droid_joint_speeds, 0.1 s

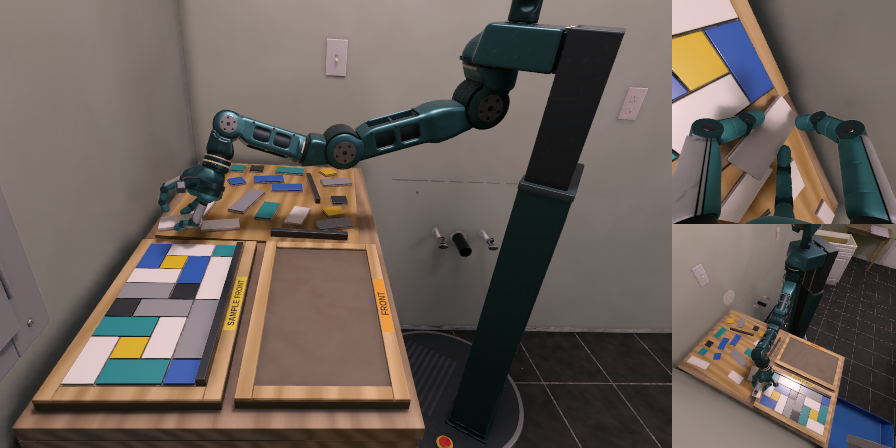R joints -41 65 42 27 -88 54, 600 493 93, 58 33 -74, 79 -44 42, 45, tips 0 -35 152, 21 12 149, -29 17 152. Torso joints 544. Base. Camera -156 1027 565, 45 -75 -49, -84 -54 6

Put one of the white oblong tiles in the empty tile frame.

[-0.25, 0.02, -0.02, 0.15, -0.23, -0.33, 0.79, 0.000, 0.000, 0.000, 0.000, 0.000, 0.000, 0.000, 0.000, 0.000, 0.000, 0.000, 0.000, 0.00]
